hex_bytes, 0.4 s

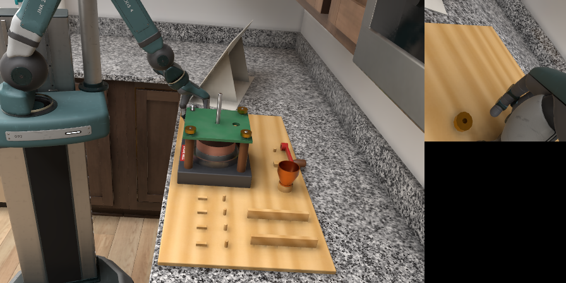R -12 552 1126, 2 100 -5, 94 0 33, 23, tips 15 20 124, 15 73 125, 6 43 74. Base. Camera 1556, 4 49 87, 100 -8 0

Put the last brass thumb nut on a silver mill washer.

887840926824874866C22800800800800800800800800800800800800
